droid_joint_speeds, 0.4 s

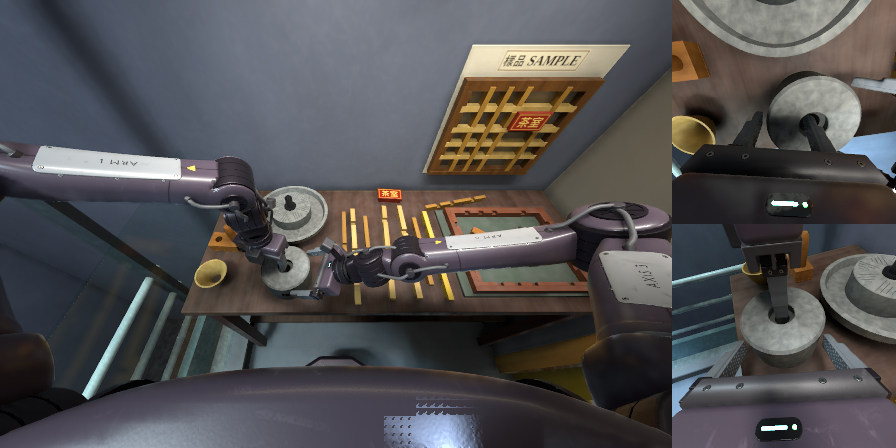R joints 76 39 -114 117 -7 -14 -111, 387 84 64, 21 78 -58, 97 -26 0, 110. L joints 109 41 -125 116 -64 4 -33, 411 174 73, -1 0 -100, -26 -97 0, 60. Torso joints 638. Base. Head 0 53. Camera 130 0 617, 60 0 -80, 0 -100 0

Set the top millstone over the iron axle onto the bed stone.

[0.00, 0.00, 0.00, 0.00, 0.00, 0.00, 0.00, 0.00, -0.01, -0.01, 0.00, -0.01, 0.00, 0.00, 0.01, 0.67, 0.000, 0.000, 0.000, 0.000, 0.00, 0.00]
